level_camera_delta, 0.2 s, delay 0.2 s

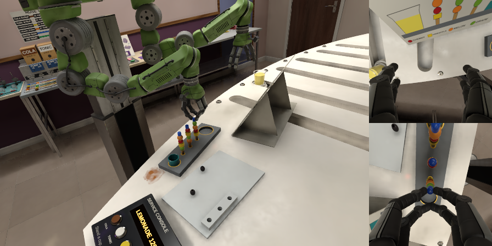R -15 458 792, 0 100 0, -88 0 48, 9, tips 18 -13 146, 18 12 146, -18 6 143, -18 -6 143. L 258 354 1103, 0 100 0, -79 0 -62, 126, tips 18 74 147, 18 -74 147, -18 -74 147, -18 74 147. Base. Camera 595, -7 52 85, 99 14 0

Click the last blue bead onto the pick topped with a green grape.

R500498500500500500491t500507497i500489496m500496499r500504499 L500500500 B500500500
